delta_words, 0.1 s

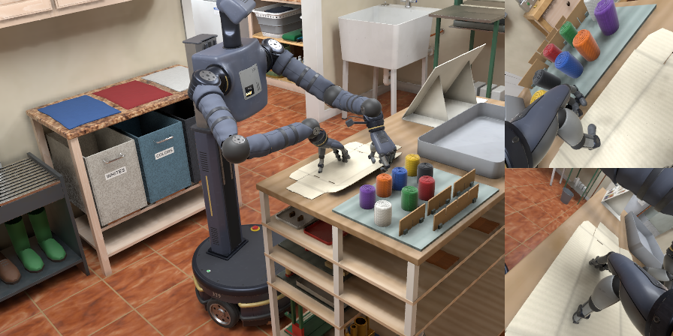R 217 960 1868, 4 100 1, 77 -4 64, 96, tips 12 -12 123, 21 105 124, 2 107 125, -13 106 122, -28 105 102. L 384 952 1794, -6 99 14, -37 -16 91, 25, tips 17 -19 106, 16 -75 107, 6 -43 75, -10 -40 67, -22 -39 60. Base. Camera 973, -4 45 89, 100 9 0

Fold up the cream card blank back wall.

R left 3 down 25 near 7 tipleft 2 close 7t501510503i500500500m501490503r500500500l500500500 L right 3 down 4 near 2 tipaway 0 open 1t500500500i500500500m500500500r500500500l500500500 B500500500
